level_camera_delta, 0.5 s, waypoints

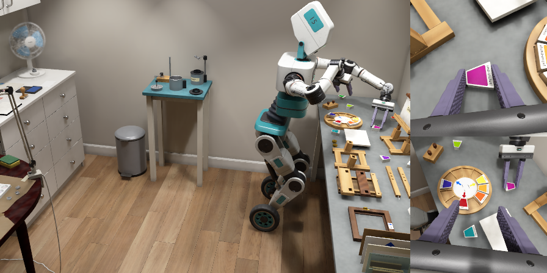R 832 915 2414, 44 77 47, 73 0 -68, 70. L 1096 1171 2480, -33 77 -55, -85 0 52, 47. Base. Camera 1958, 1 45 89, 100 -1 0

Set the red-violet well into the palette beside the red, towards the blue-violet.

R500463500 L475451491500502500490 B500500500
